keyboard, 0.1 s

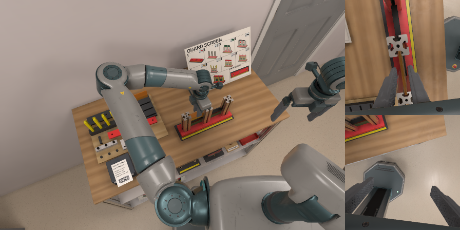R 435 706 353, 0 100 0, 100 0 -1, 128. L 100 907 490, 1 100 1, 40 0 -91, 24. Base. Camera 1084, -3 89 46, 100 3 0

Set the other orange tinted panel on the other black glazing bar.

L> a8 r17 w4
